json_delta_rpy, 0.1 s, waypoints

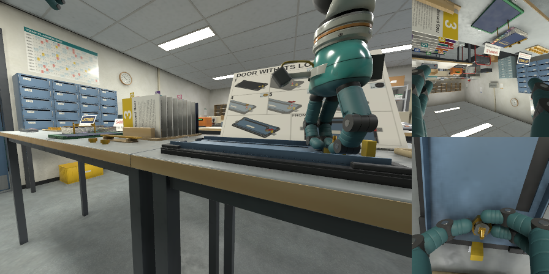R 447 28 15, 0 1 -100, 95 31 1, 16, tips 0 -18 129, 12 9 130, -12 20 132. L 206 578 335, 65 58 -50, -63 78 8, 126, tips 0 75 145, 12 -74 147, -12 -74 147. Base. Camera 166 54 59, 81 58 -9, 58 -81 0

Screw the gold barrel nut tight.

{"right": {"position": {"x": 0.0, "y": 0.0, "z": -0.1}, "grip": 0.01, "thumb": {"thumb_x": 0.0, "thumb_y": 12.6, "thumb_z": -6.9}, "index": {"index_x": 0.0, "index_y": -4.0, "index_z": -3.0}, "middle": {"middle_x": 0.0, "middle_y": -17.0, "middle_z": -9.0}}, "left": {"position": {"x": 0.9, "y": -0.5, "z": -0.3}}, "base": {"forward": -0.1, "left": 0.2, "turn_left": 0.0}}
